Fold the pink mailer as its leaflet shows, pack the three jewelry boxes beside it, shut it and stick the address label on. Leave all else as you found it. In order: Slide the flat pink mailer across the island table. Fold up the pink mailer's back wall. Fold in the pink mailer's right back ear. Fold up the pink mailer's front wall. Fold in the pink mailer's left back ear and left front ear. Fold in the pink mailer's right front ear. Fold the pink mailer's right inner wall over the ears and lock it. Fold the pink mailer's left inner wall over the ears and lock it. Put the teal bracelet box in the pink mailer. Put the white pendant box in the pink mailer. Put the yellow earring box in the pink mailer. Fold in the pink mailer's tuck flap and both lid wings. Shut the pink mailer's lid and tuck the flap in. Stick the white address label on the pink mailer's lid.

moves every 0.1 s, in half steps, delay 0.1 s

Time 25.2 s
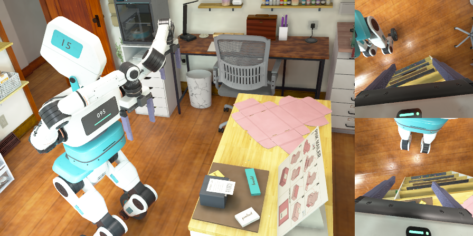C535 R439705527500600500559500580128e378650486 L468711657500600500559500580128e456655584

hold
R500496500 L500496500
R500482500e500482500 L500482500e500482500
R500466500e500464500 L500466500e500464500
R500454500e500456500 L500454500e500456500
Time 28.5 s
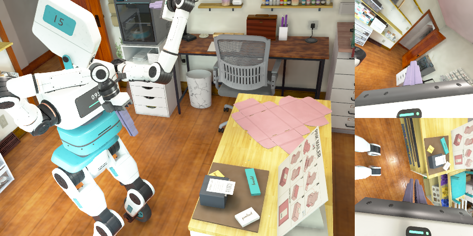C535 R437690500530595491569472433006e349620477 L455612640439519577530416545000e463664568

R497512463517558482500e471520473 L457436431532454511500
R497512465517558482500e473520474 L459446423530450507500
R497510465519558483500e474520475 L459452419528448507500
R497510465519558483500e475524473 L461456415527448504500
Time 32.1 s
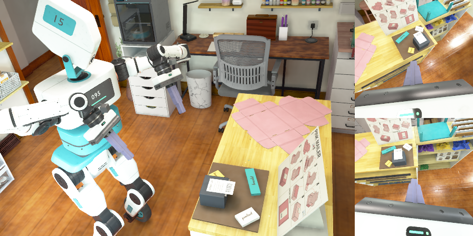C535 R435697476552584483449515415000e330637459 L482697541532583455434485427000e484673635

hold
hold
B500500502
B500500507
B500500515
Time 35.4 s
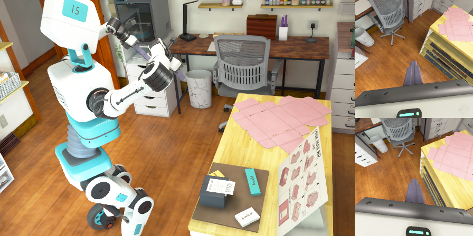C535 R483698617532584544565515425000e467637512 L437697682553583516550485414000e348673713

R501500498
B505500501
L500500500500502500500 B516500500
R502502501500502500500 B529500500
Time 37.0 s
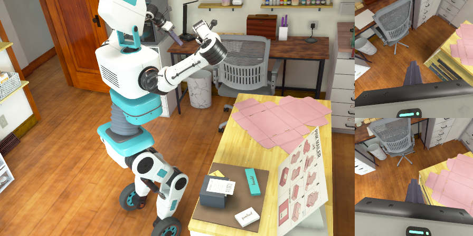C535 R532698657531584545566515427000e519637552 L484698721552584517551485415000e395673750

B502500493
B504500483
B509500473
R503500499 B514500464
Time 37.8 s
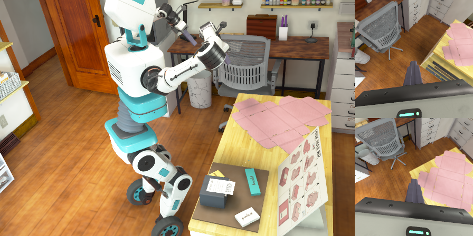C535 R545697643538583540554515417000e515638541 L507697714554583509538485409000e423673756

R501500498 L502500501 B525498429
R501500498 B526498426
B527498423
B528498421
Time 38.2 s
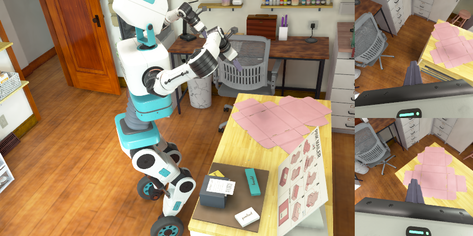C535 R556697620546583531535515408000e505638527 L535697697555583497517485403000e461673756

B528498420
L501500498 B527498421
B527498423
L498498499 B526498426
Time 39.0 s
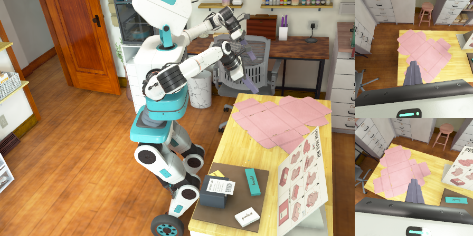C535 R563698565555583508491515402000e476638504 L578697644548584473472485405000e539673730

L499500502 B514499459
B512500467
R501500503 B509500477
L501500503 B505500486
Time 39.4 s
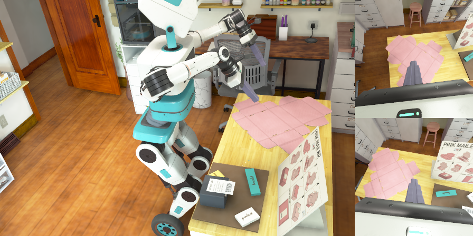C535 R560697550555583500478515404000e466638501 L585697626544583467460485409000e558673716

R501498503
R499498502
hold
hold
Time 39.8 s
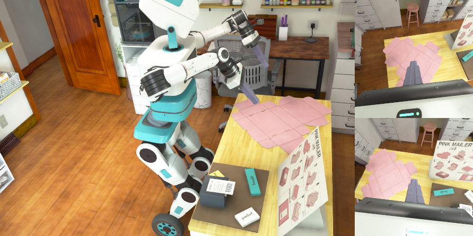C535 R560697547555583499476515404000e465637500 L587697623543583466458485410000e561673713

hold
hold
R519530525500486509500 L495530496498486508500
R541560548500472518500 L489562490499474517500
R552574558501468521500 L490576489499470522500
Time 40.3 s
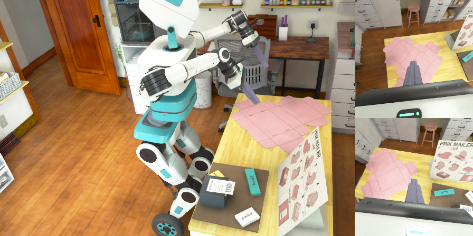C535 R561700549553585501479514403000e468638501 L586699622543584467462484409000e561674713

R550572557502468519500 L488572488499468522500
R546570557502468519500 L487570490498468519500
R546570557502468519500 L488572488498470519500
R549572556502468519500 L488572488497470521500
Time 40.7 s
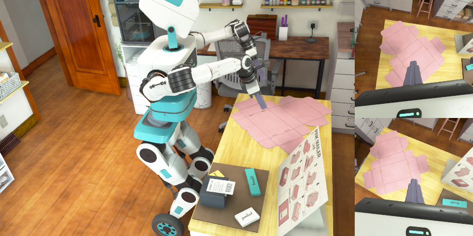C535 R572716562537592513501513401000e489642507 L584716620536590476488479403000e564680707

R549572556502468519500 L487572490499468522500
R547572555500468518500 L487572490500468520500
R547570555500468518500 L489572490498470519500
R549568556500468518500 L488568488498470519500
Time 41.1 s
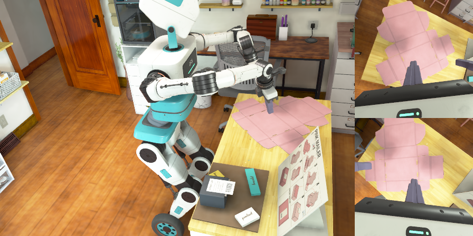C535 R583732574518596520523516404000e509654519 L581732617527595482514478404000e566687702

R547566551500470518500 L487564490498472519500e501526485
R529542532502482510500 L493542492498482513500
hold
R502496496499500497500
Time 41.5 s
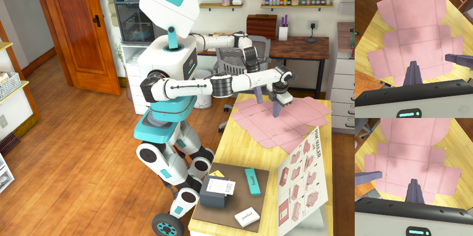C535 R591745585501597523540521411000e524668537 L579745615517597485536480409000e566692699

hold
R502500501
hold
R500516500 L500516500
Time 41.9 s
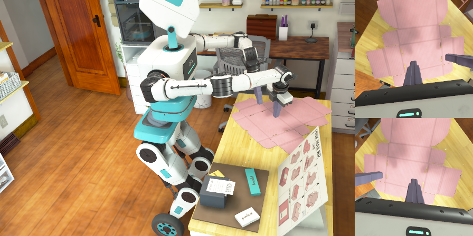C535 R591745585501597523540521411000e524668537 L579745615517597485536480409000e566692699

R503548499 L502550501
R502572501 L504572502
R502576501 L501576503
R502562501 L499562502
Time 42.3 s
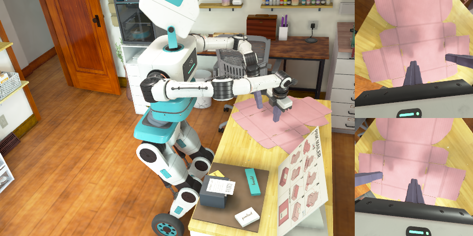C535 R592754585501597523540521411000e524673537 L579754615517597485536480409000e565697700

R500540500 L500540500
R500526500 L502524501
R500520500 L500520500
R500516500 L500516500
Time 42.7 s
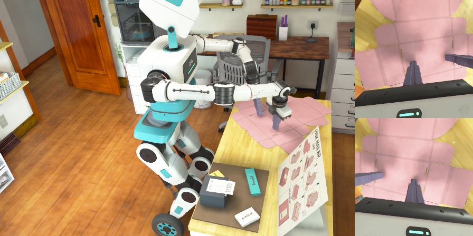C535 R592764585502597523540521411000e525679538 L579764615517597485536480409000e563701700

hold
hold
R470508497500512500500e490478471 L481508502499512502500
R440510496500524500500 L465510503499524502500
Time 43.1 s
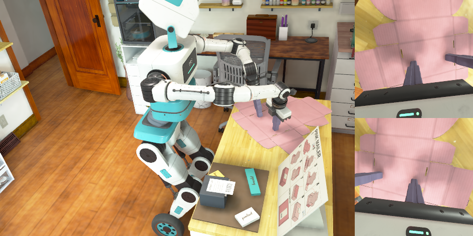C535 R592765585502597523540520411000e525679539 L579765615518597485536479409000e563702701

R420514496500528504500 L453512506501528503500
R418514496500528504500 L453514506501528503500
R417514498499528506500 L453514506501530503500
R413514501501528507500 L451514506503530504500
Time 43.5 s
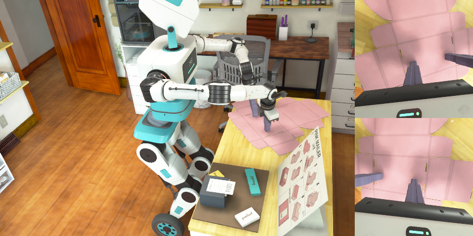C535 R580765584509597522522520405000e519670527 L572765616515597481518478404000e562702704

R413514501501528507500 L451514506503530504500
R413514501501528507500e480462486 L451514506502530505500
R413514501501528507500e481466489 L450512503502530505500e499498506
R414514504501528507500e481488480 L450512503502528505500e500496504
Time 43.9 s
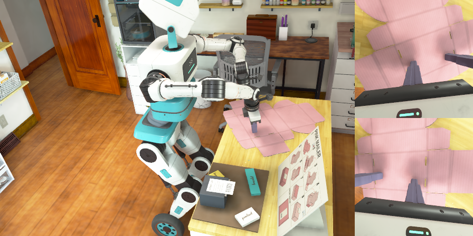C535 R566765584512597521504520402000e514660521 L565765617512597479499479402000e561702706

R414514504501530507500e481508471 L451512501503528504500
R413512506501530507500e484508477 L449512500501530503500
R415512506501528507500e490500489 L450512498500530504500
R419512508500528504500 L450512498502530505500
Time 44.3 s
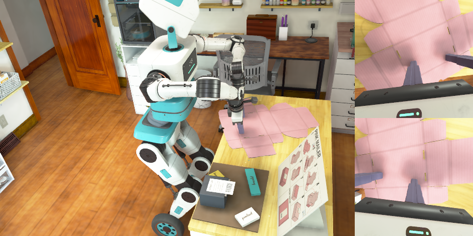C535 R548765585516597518480521404000e509658516 L555765617506597477476479405000e561701707

R419512508499530506500 L449510496502530505500
R421512507501528507500 L452510495500528504500
R446510506502518505500 L466510497500518504500
hold
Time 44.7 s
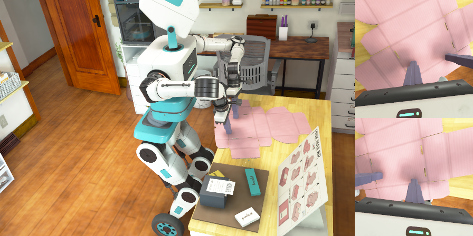C535 R533765586519597515461521410000e508657515 L547765616500597477457480412000e562701705

L493508501499502502500
L494508499
hold
R497504496501498503500
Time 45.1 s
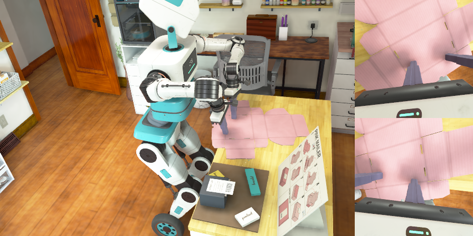C535 R531765586518597515458521412000e508658515 L545765616499597477455479413000e562701705

R520488485499492502500
R549474470497488501500
R565484465498486499500e483484490 L496508500
R558506470501486498500e492514485
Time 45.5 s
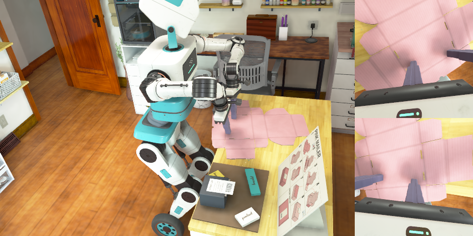C535 R536763583517597515463520410000e505655514 L545765616499597477455479413000e562701705

R533522482501490498500e498538481
R503526495e504534491
R479518503
R459510507
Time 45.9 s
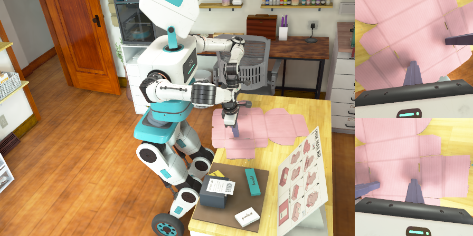C535 R543765579517597516469521407000e505660511 L545765616499597477455479413000e562701705

R445510509
R444512511
R459512507
hold
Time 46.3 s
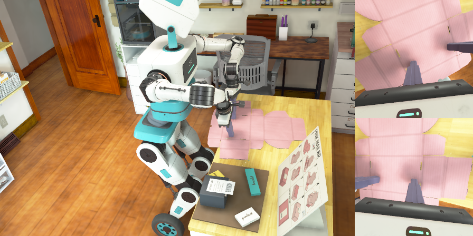C535 R536765580519597516470521407000e503660509 L544765616498597477454479414000e562701705

hold
R490510502
R488510503
R482510505 L508508497
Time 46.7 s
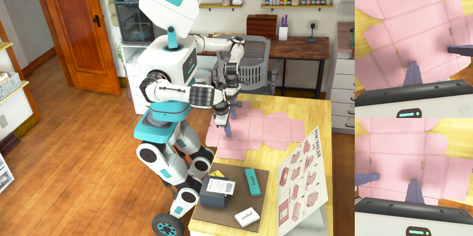C535 R534765581518597516470521407000e503660509 L544765616498597477455479414000e562701705

R474506508 L515506496500498500500
R468490511500500504500 L522494500497494507500
R463476518499500506500e501476512 L530480507491488515540
R453472538498500510500e519470529 L535458523480484528540
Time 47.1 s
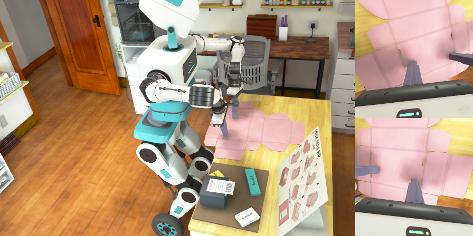C535 R530764582517597516469520407000e503660509 L547764616494597476458476413000e562701706

R431484556497498516500e540484550 L546442539471482537540
R434504555497498516500e548500554 L559446548465484537540
R452518541498500513500 L569456550460488532531
R475524521498500508500 L574462550456494528500
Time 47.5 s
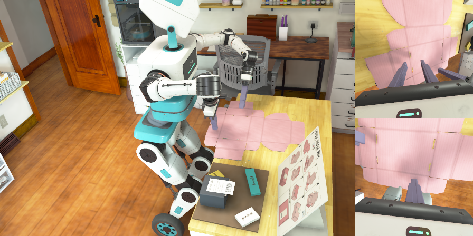C535 R517762593507599513468515406000e510656518 L558753625475585454479448417057e552696725

R492526507 L574466550451498523500
R500522500 L567474541448508517500
R501516498 L557484529446516507500
R501514498 L542494513444522496500
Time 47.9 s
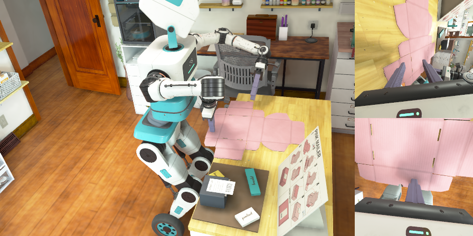C535 R515766595504599513468514406000e514660522 L574747635462557427488419443060e544697733

R501514498 L532504502446526488500
R501514498 L522510495449530482500
R500516500 L518512491451530481500
R500516500 L518512491454530480500
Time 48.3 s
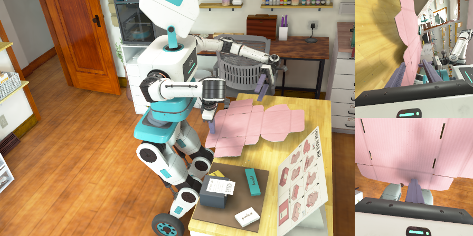C535 R515769595505599513468514406000e515662522 L580747636449529419472405483060e548708724

R500514500 L517512492457528479500
L512508494471518486500
hold
hold
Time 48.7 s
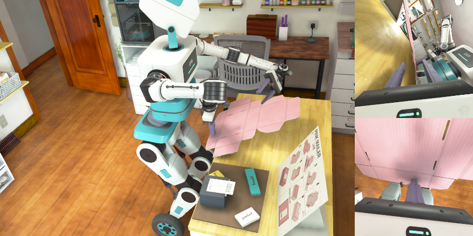C535 R515771595504599513468514406000e516665522 L583749634439514422462409514060e555716706

hold
L490500475504506500500
L479500450507512499500
L475500440507514499500
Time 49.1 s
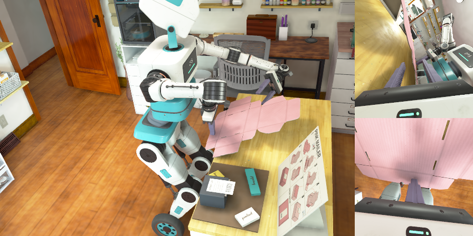C535 R515771595504599513468514406000e515664522 L582749631436516424462409513060e556716704

L478500443509514500470
R501502498 L480500449506510501500
L480502453504506500500
L482502458502504501500
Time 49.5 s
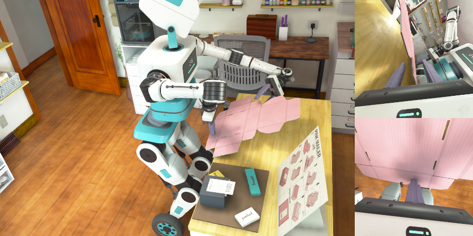C535 R515771595504599513468514406000e515664522 L577749619430520431463408512057e559716697

L484500464
L491500478
hold
hold
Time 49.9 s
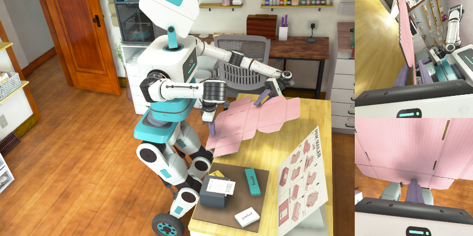C535 R515771594504599513468514406000e515665522 L574749612429520433463408512030e559717694

L502502501500500500470
hold
L500500500
hold
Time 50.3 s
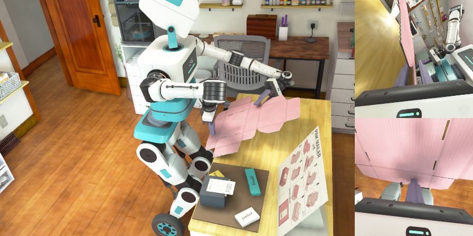C535 R515771594504599513468514406000e515665522 L574749613429520433463408512030e559717694

hold
hold
hold
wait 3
R501468498511522496500e473484472 L500500500501500498500
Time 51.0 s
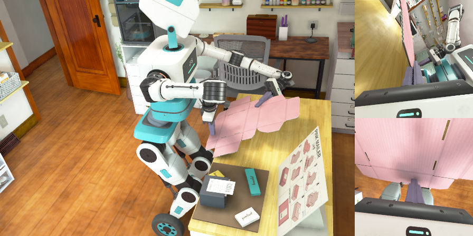C535 R515771594504599513468514406000e515665522 L574749613429520433463408512002e559717694

R506438492520544494500 L500500500498500495500
R513440473523552498500 L498498499492500479500
R522460457525550503500 L497500496488500461500
R527476453522542506500e407504425 L498504499485500451500
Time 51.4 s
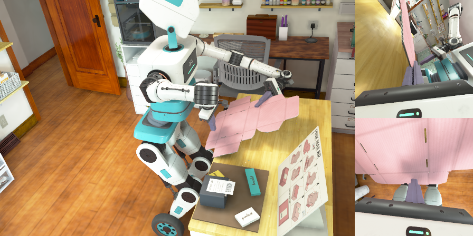C535 R517762592512597522446525420000e504661510 L574749612430523432457411514002e558717696

R526486455518534509500e423504448 L496506500485502448500
R525490457515530509500e431510459 L495508502483502448500
R525492457515530509500e432524461 L493512501483504448500
R525492457514528509500e430534460 L490512502483504448500
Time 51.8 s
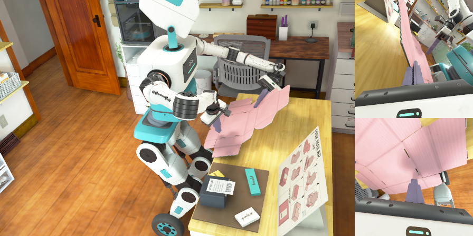C535 R522757582514593533424532443000e486663496 L573750612441539429428434523002e555715708

R523494456514528509500 L489512504483502448500
R523494456515528509500 L487512505483502448500e468488558
R526494455516528508500 L484512506483504448500
R526494455514528509500 L482512505482504449500
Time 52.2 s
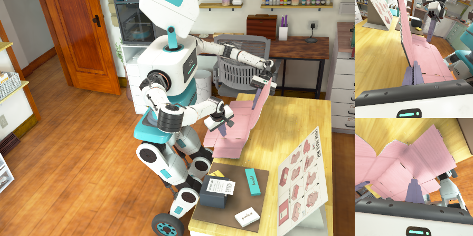C535 R527756572516590541412531465000e472669490 L570752613458549424410470530002e548713720

R525494457514528509500 L481510507482502449500
R525494457514526509500 L481506507481502451500
R524496454515526509500 L481504507481502451500
R526496455515528509500 L481506507481502451500
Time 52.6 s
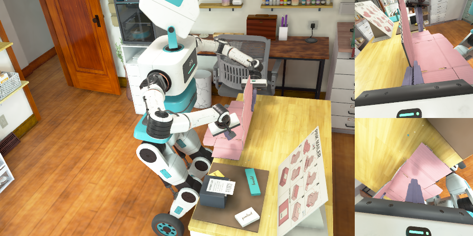C535 R533754562519586547405528488000e463673488 L566754614477552418406510533002e539711731

R525494457514528509500 L481508507482502449500
R523494456514528509500 L481510507484502450500
R523496456515528509500 L481510507483502452500
R526496455515526509500 L482512505481502451500
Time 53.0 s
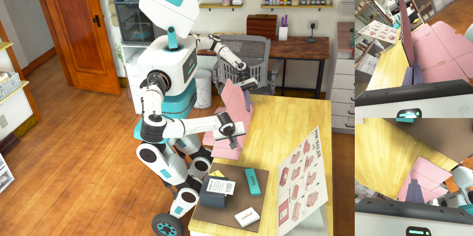C535 R538753552524582552403521511000e457675487 L562756616495546411418549529002e530708740

R524494458514524509500 L487514505482500454500
R515500478509516504500 L492510503490500471500
R506506496502506501500 L498502499496500494500
R505508504 L506496496504502520500
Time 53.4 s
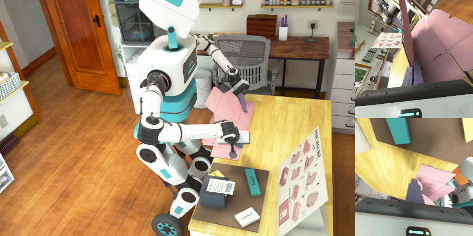C535 R543752544528578556405514529000e455677487 L559758617508535407437574523002e521711743

R504506506 L512492493512502539500
R502508505 L519488493517500548500
R500508504 L519488493516500550500
R502506505 L519492493517498548500
